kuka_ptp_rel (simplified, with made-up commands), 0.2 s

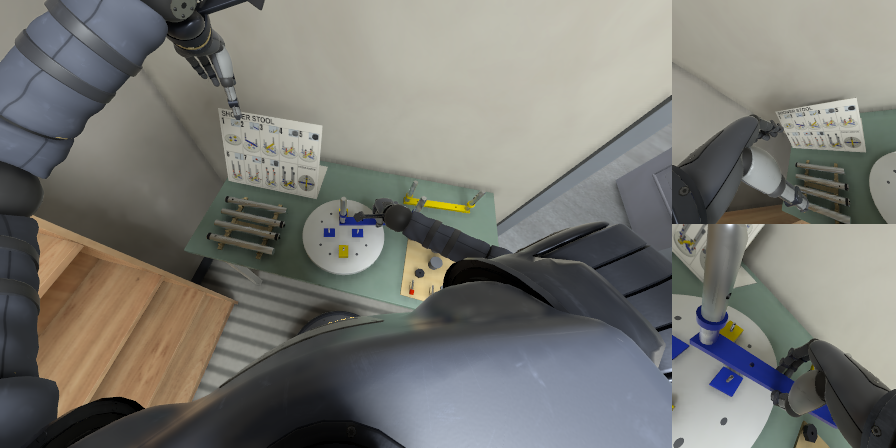R joints -4 41 -30 106 -1 -61 65, 432 -299 108, 0 0 -100, 94 -35 0, 24, tips 15 27 124, 24 66 125, 6 66 125, -10 42 56, -22 42 51. L joints 87 17 -67 91 52 -97 63, 603 24 539, 0 0 -100, -100 0 0, 96, tips 15 12 123, 21 -106 124, 4 -106 125, -13 -107 122, -28 -104 102. Torso joints 846. Base. Head -20 62. Camera 111 -23 820, 44 -16 -88, -34 -94 0

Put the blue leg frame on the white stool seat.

R: PTP_REL {A1 3.64, A2 -5.91, A3 -3.06, A4 0.42, A5 -3.37, A6 -5.98, A7 -0.50}
R: GRIP(9.3)
L: PTP_REL {A1 0.11, A2 -0.07, A3 0.04, A4 -0.09, A5 0.06, A6 -0.07, A7 -0.04}
SET_torso({t1 -1.0})
